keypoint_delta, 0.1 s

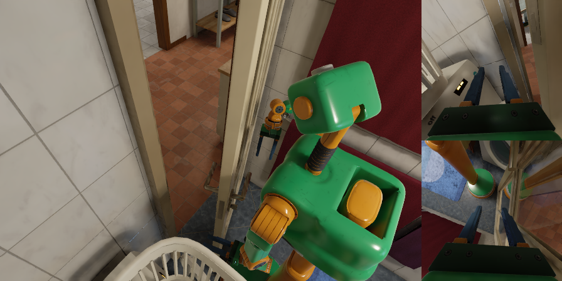R 261 876 666, -9 94 -32, -95 2 32, 46. L 23 1035 348, -92 10 38, 39 35 85, 34. Camera 1894, 2 76 65, 100 -3 0

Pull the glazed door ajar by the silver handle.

done
